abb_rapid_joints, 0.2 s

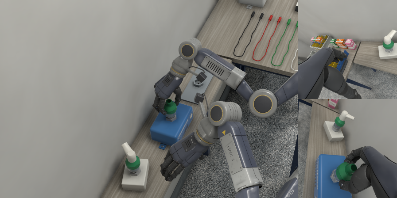R joints -32 68 51 62 -16 -92 -59, 629 -36 134, -1 0 -100, 63 78 0, 42, tips 14 19 124, 23 76 125, 6 76 125, -10 40 63, -21 39 56. L joints 56 97 -66 110 65 -106 86, 481 271 275, 7 -4 -100, -77 -63 -3, 96, tips 15 12 123, 21 -106 124, 4 -106 125, -13 -107 122, -28 -104 102. Torso joints 584. Base. Camera 185 1020 1497, 29 -59 -75, -94 -33 -11
T_ROB_R: MoveAbsJ [-32.2,67.7,50.8,62.1,-16.2,-92.5,-58.9], vmax, fine, tool0;
T_ROB_R: g_MoveTo 42.3;
T_ROB_R: Set_thumb [14.3,19.0,124.2];
T_ROB_R: Set_index [23.5,76.4,125.3];
T_ROB_R: Set_middle [6.2,76.2,124.7];
T_ROB_R: Set_ring [-9.6,40.1,62.7];
T_ROB_R: Set_little [-20.5,38.9,56.4];
T_ROB_L: MoveAbsJ [56.4,97.0,-66.2,110.0,64.8,-106.1,85.7], vmax, fine, tool0;
T_ROB_L: g_MoveTo 96.0;
T_ROB_L: Set_thumb [15.0,12.0,123.1];
T_ROB_L: Set_index [21.1,-105.6,124.2];
T_ROB_L: Set_middle [4.0,-106.2,125.3];
T_ROB_L: Set_ring [-12.6,-106.9,121.5];
T_ROB_L: Set_little [-28.2,-104.4,102.2];
Set_torso [584.3];
Set_base [0.0,0.0,0.0];

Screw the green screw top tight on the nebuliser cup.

T_ROB_R: MoveAbsJ [-41.1,64.0,50.9,71.5,-28.6,-82.8,-32.7], vmax, fine, tool0;
T_ROB_R: g_MoveTo 27.4;
T_ROB_R: Set_thumb [16.6,34.1,121.2];
T_ROB_R: Set_index [22.6,67.2,123.8];
T_ROB_R: Set_middle [6.2,68.6,123.0];
T_ROB_R: Set_ring [-9.7,40.2,60.4];
T_ROB_R: Set_little [-20.3,39.5,54.2];
T_ROB_L: MoveAbsJ [56.3,97.0,-66.3,110.0,64.7,-106.0,85.7], vmax, fine, tool0;
Set_base [-0.1,0.0,0.0];
